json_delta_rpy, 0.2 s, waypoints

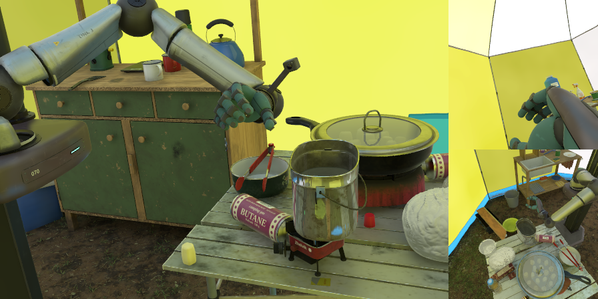R 586 49 336, 56 -81 -20, -56 -54 62, 36, tips 16 24 124, 21 72 125, 4 76 125, -12 78 122, -27 80 109. Camera 851 -685 581, -38 85 -35, 92 38 -10

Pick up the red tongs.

{"arm": {"position": {"x": -18.3, "y": 49.6, "z": -17.2}, "rotation": {"roll": -0.6, "pitch": 10.3, "yaw": 7.0}, "grip": 0.48, "thumb": {"thumb_x": -0.5, "thumb_y": -7.0, "thumb_z": 0.5}, "index": {"index_x": 0.0, "index_y": 4.8, "index_z": 0.1}, "middle": {"middle_x": 0.0, "middle_y": 1.1, "middle_z": 0.2}, "ring": {"ring_x": 0.0, "ring_y": 0.6, "ring_z": -0.1}, "little": {"little_x": 0.0, "little_y": 0.1, "little_z": 0.0}}}
